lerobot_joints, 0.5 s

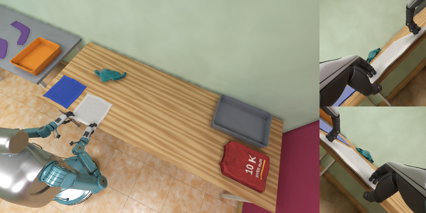R joints 14 36 -48 138 -31 -66 59, 450 -130 4, 53 7 -85, 84 10 53, 34, tips 15 21 125, 21 70 126, 4 71 125. L joints 20 30 -56 134 -35 -72 58, 453 85 4, 53 -6 -84, -84 11 -54, 33, tips 16 -24 125, 21 -71 126, 4 -72 126. Torso joints 210. Base. Camera 251 -697 1296, 43 11 -90, 40 -91 8
{"right_j1.pos": 13.6, "right_j2.pos": 36.5, "right_j3.pos": -47.7, "right_j4.pos": 137.6, "right_j5.pos": -30.9, "right_j6.pos": -66.4, "right_j7.pos": 58.5, "right_grip.pos": 35, "right_thumb_x.pos": 15.1, "right_thumb_y.pos": 21.4, "right_thumb_z.pos": 124.7, "right_index_x.pos": 21.3, "right_index_y.pos": 69.8, "right_index_z.pos": 125.9, "right_middle_x.pos": 4.1, "right_middle_y.pos": 71.0, "right_middle_z.pos": 125.5, "left_j1.pos": 20.0, "left_j2.pos": 29.5, "left_j3.pos": -56.1, "left_j4.pos": 133.7, "left_j5.pos": -34.7, "left_j6.pos": -72.0, "left_j7.pos": 58.4, "left_grip.pos": 34, "left_thumb_x.pos": 15.6, "left_thumb_y.pos": -23.6, "left_thumb_z.pos": 124.5, "left_index_x.pos": 20.8, "left_index_y.pos": -70.5, "left_index_z.pos": 125.6, "left_middle_x.pos": 4.4, "left_middle_y.pos": -71.7, "left_middle_z.pos": 125.7, "t1.pos": 210.4, "forward.pos": 0.0, "left.pos": 0.0, "turn_left.pos": 0.0}

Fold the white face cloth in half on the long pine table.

{"right_j1.pos": 15.4, "right_j2.pos": 36.6, "right_j3.pos": -48.3, "right_j4.pos": 137.0, "right_j5.pos": -30.4, "right_j6.pos": -66.5, "right_j7.pos": 59.2, "right_grip.pos": 14, "right_thumb_x.pos": 15.2, "right_thumb_y.pos": 31.8, "right_thumb_z.pos": 124.8, "right_index_x.pos": 21.3, "right_index_y.pos": 56.8, "right_index_z.pos": 125.3, "right_middle_x.pos": 4.1, "right_middle_y.pos": 61.6, "right_middle_z.pos": 125.5, "left_j1.pos": 20.9, "left_j2.pos": 29.1, "left_j3.pos": -55.6, "left_j4.pos": 133.3, "left_j5.pos": -33.9, "left_j6.pos": -71.8, "left_j7.pos": 57.9, "left_grip.pos": 14, "left_thumb_x.pos": 15.0, "left_thumb_y.pos": -32.1, "left_thumb_z.pos": 124.5, "left_index_x.pos": 20.8, "left_index_y.pos": -58.8, "left_index_z.pos": 125.8, "left_middle_x.pos": 4.4, "left_middle_y.pos": -60.2, "left_middle_z.pos": 126.0, "t1.pos": 209.9, "forward.pos": 0.1, "left.pos": -0.2, "turn_left.pos": 0.0}
